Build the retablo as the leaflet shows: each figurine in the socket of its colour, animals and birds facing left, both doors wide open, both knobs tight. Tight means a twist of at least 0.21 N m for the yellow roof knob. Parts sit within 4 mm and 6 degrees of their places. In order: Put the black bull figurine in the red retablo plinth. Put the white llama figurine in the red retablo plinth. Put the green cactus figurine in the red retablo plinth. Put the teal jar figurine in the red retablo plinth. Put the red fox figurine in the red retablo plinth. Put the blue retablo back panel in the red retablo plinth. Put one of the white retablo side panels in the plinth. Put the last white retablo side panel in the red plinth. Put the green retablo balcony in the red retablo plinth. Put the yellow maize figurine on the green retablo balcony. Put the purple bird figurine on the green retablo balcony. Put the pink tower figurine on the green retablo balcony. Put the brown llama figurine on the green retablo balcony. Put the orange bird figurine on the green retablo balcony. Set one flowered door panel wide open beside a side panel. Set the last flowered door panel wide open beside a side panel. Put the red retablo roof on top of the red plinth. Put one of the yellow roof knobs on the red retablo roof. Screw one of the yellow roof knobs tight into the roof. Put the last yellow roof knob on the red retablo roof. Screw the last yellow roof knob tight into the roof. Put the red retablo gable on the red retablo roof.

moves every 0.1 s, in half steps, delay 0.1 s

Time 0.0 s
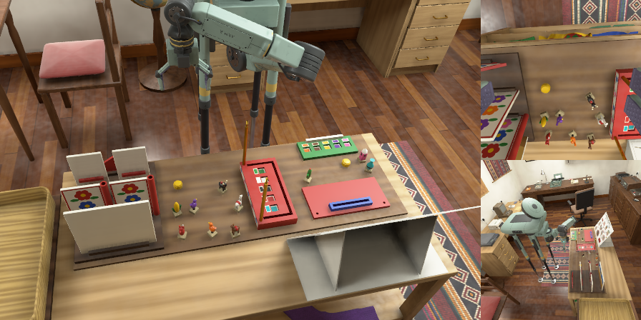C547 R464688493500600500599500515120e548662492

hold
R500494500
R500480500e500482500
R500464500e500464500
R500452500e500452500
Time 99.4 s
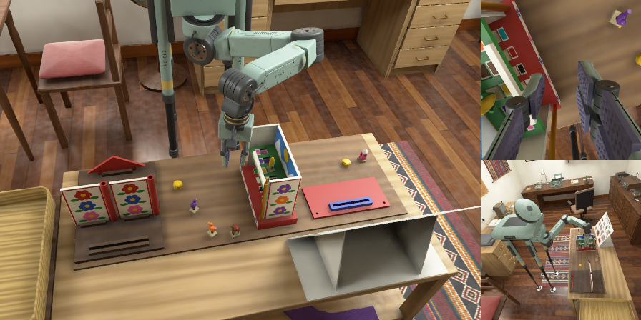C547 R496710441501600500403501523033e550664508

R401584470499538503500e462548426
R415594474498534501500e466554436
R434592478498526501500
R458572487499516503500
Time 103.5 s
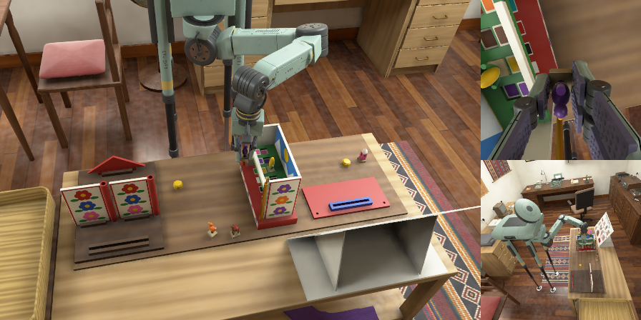C547 R512712453499600500400499500021e559665529

R569518536502472499500
R544536523499482498500
R523540511499490498500
R508532504
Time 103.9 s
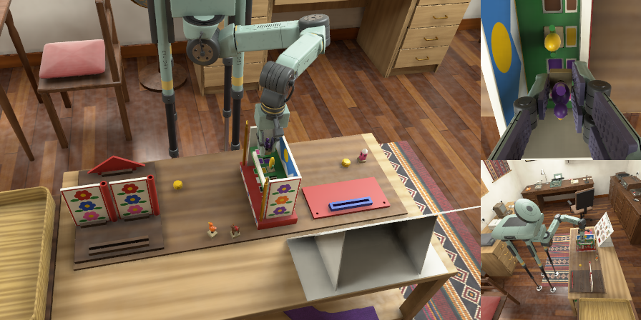C547 R527715460500600500402500480021e562667542

R500518500
hold
hold
R500500500
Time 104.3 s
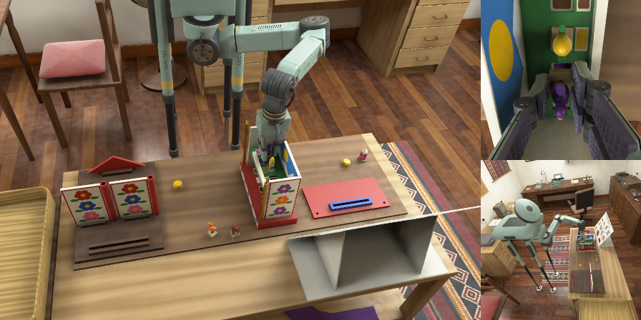C547 R528719461500600500402500478021e563669543

hold
R500504500
R500510500
R500512500
R499512498
R499512498
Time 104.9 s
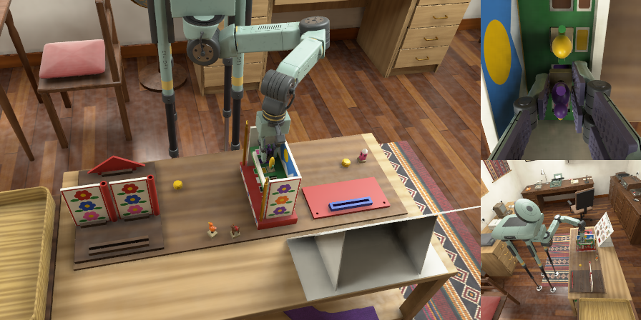C547 R528721461500600500402500478021e563670543

R500512500
R500512500
R500512500
R500510500
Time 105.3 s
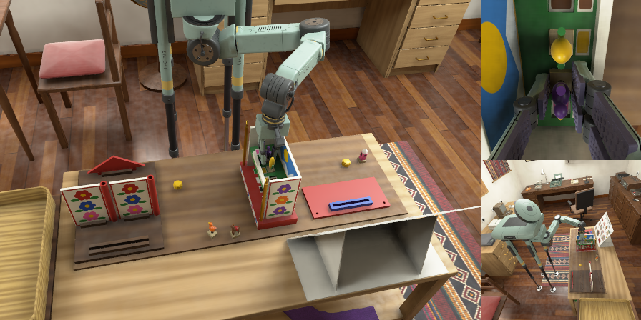C547 R527723461500600500402500478021e563671543

R500508500
hold
hold
R500502500502500499514
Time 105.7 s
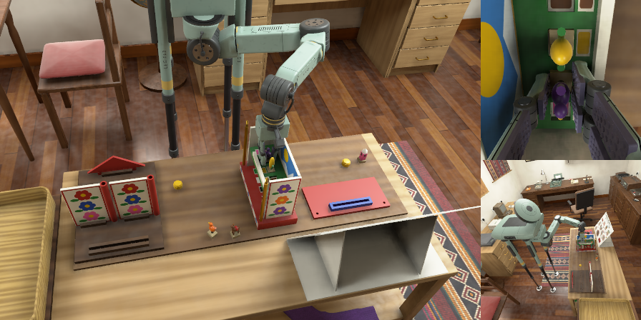C547 R527724461500600500402500478021e563671543

R500496500502500499506
R500484500
R500466500
R500438500e495478497
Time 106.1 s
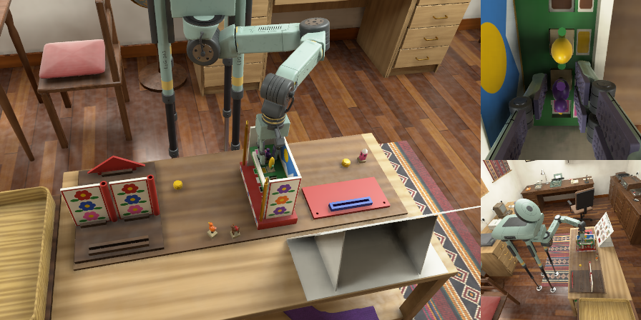C547 R527722461500600501402500478028e563670543

R502416499
R504408501
R511420502
R534446512
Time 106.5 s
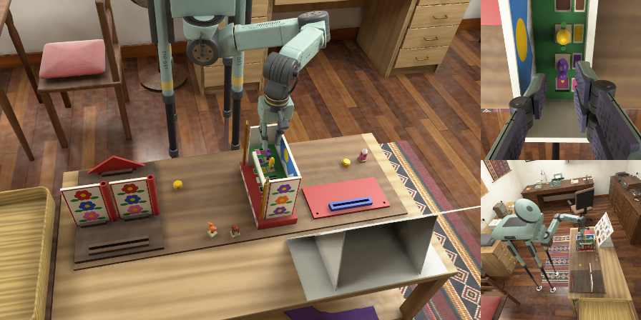C547 R529703461500600500402500479028e561662543

R562474521e499482540
R591492533e499482559
R610498537500502500505e500492563
R615500541
